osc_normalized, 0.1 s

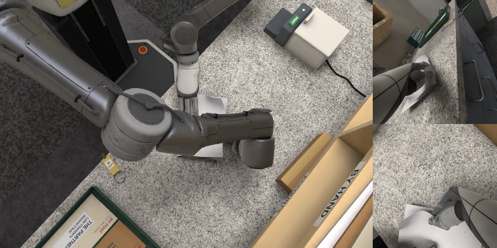R 552 -3 18, -87 -3 -49, 46 27 -85, 0, tips 17 44 135, 19 56 136, 7 48 67, -11 47 60. L 424 13 -12, 26 7 -96, -56 82 -9, 41, tips 30 -102 104, 28 -155 105, 6 -164 111, -19 -156 106. Camera 623 -233 953, -15 17 -97, 75 66 -1

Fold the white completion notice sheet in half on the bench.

[0.000, 0.000, 0.000, 0.000, 0.000, 0.000, 1.00, 0.000, 0.000, 0.000, 0.000, 0.000, 0.000, 0.000, 0.000, 0.000, 0.000, 0.000, 0.000, 0.002, 0.004, 0.029, 0.000, 0.000, 0.000, 0.18, 0.001, -0.011, -0.021, 0.000, 0.000, 0.000, -0.007, -0.011, -0.009, 0.000, 0.000, 0.000]
